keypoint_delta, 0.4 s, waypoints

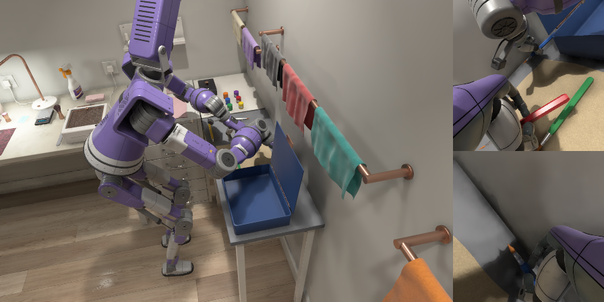R 200 1021 1060, 9 89 -45, 99 -4 12, 2, tips 17 33 106, 19 57 108, 6 44 68, -10 41 60. L -8 988 1203, 0 100 -1, -98 0 21, 2, tips 17 -34 106, 19 -57 107, 6 -45 63, -10 -43 56. Base. Camera 1757, -4 65 76, 100 6 0

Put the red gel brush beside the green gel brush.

R500500500505500501496501500t500501499i500497499m500500500r500500500 L485503464505500496497500506t501497498i500504499m500500500r500500500 B500500500
